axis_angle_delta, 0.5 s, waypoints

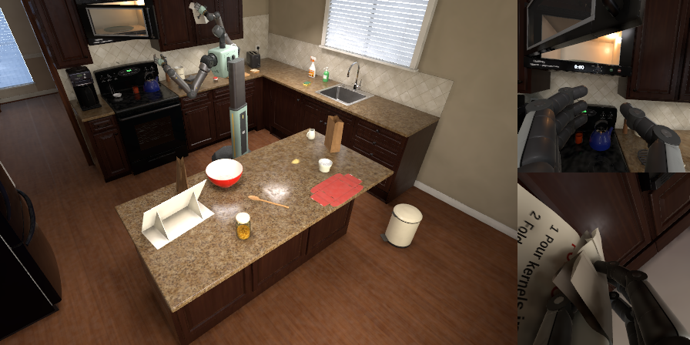R 569 -242 1860, 90 -13 42, -8 89 45, 0, tips 0 -7 143, 23 -5 145, 0 11 150, -23 -6 144. L 527 439 1470, 88 -40 27, -42 -91 0, 46, tips 0 33 145, 23 -31 146, 0 -32 147, -23 -31 146. Base. Camera -1985 2559 2303, 43 -69 -59, -85 -53 0

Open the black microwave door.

right position: 0.6 0.2 -0.2; rotation: -0.48 0.87 -0.15 0.1; gripper: 0.0; thumb: 0.0 0.8 -0.4; index: 0.0 -0.2 -0.1; middle: 0.0 -1.7 -0.7; ring: 0.0 -0.1 -0.1
left position: 0.5 0.1 -0.2; rotation: -0.52 0.86 -0.05 0.2; gripper: 4.7; thumb: 0.0 0.0 0.0; index: 0.0 -0.1 0.0; middle: 0.0 0.0 0.0; ring: 0.0 0.0 0.0
base: 6.8 5.1 4.5
